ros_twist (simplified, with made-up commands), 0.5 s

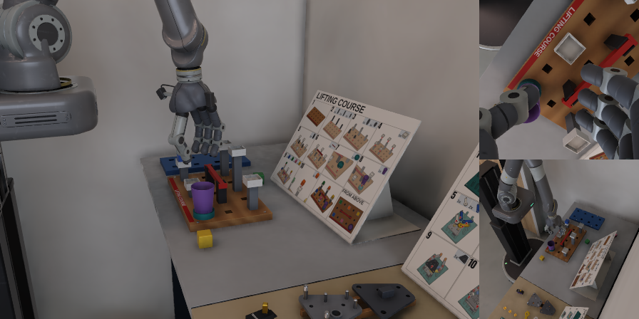R 387 51 959, 6 4 -100, 80 60 7, 44, tips 0 -35 175, 30 32 178, 0 32 178, -30 32 178. Base. Camera 165 -952 1282, 30 90 -32, 95 -32 -1

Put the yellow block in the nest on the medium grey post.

twist: {linear: {x: -0.014, y: -0.168, z: -0.012}, angular: {x: -0.01, y: 0.02, z: 0.72}}
gripper: {position: 0.044}
thumb: {thumb_x: 0.000, thumb_y: 0.000, thumb_z: 0.000}
index: {index_x: 0.000, index_y: 0.000, index_z: 0.000}
middle: {middle_x: 0.000, middle_y: 0.000, middle_z: 0.000}
ring: {ring_x: 0.000, ring_y: 0.000, ring_z: 0.000}
cmd_vel: {linear: {x: 0.000, y: 0.000}, angular: {z: 0.000}}
